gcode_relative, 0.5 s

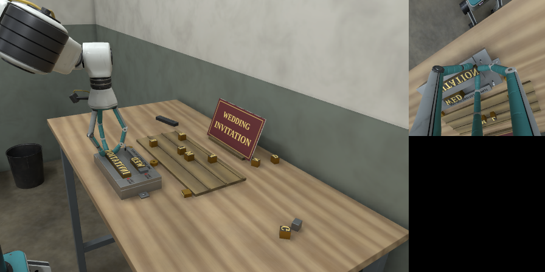R 426 -219 52, 0 -2 -100, 87 49 -1, 19, tips 0 -18 200, 7 5 196, -17 12 199. Base. Camera 150 -1178 529, 51 76 -40, 84 -54 3

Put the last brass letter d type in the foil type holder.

G91 G1 X0.1 Y0.1 Z19.0 A0.0 B0.0 C0.0 S30.4
M100 (thumb) 0.0 -5.0 -0.1
M100 (index) 8.9 4.7 1.6
M100 (middle) -2.6 1.2 -0.1
